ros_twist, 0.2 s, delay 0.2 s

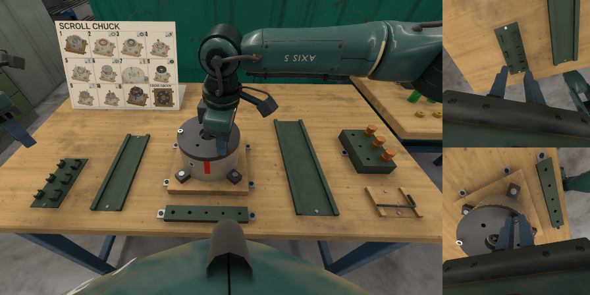R 417 8 1002, -1 -1 -100, -99 17 1, 10. L 409 443 1027, 1 0 -100, -49 -87 -1, 29. Base. Head 2 47. Camera 109 2 1330, 68 2 -73, 3 -100 0

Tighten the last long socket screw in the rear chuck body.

right_twist: {linear: {x: 0.002, y: 0.000, z: 0.002}, angular: {x: -0.05, y: 0.00, z: -2.01}}
right_gripper: {position: 0.000}
left_twist: {linear: {x: 0.000, y: 0.000, z: 0.000}, angular: {x: 0.00, y: 0.00, z: 0.00}}
left_gripper: {position: 0.029}
cmd_vel: {linear: {x: 0.000, y: 0.000}, angular: {z: 0.00}}
head: {pan: 0.00, tilt: 0.00}
